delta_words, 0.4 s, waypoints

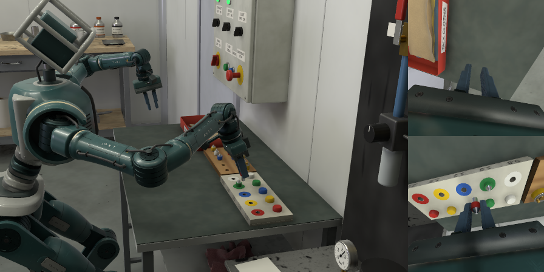R 130 593 1306, 33 94 8, -26 1 97, 18. L -207 537 1840, 20 98 6, -95 21 -25, 20. Base. Camera 679, 0 34 94, 100 -1 0

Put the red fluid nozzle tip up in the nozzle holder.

R right 26 down 2 near 110 tipaway 0 close 3 L up 1 B500500500
